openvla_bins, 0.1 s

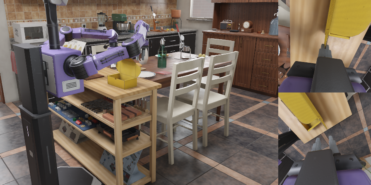R 6 -234 1819, -5 91 42, 95 -9 30, 30. L -178 -230 2060, 13 98 15, -73 20 -65, 2. Base. Camera 571, -1 -95 -32

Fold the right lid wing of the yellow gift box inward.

131 139 133 132 111 124 80 128 128 128 128 128 128 8 128 128 128
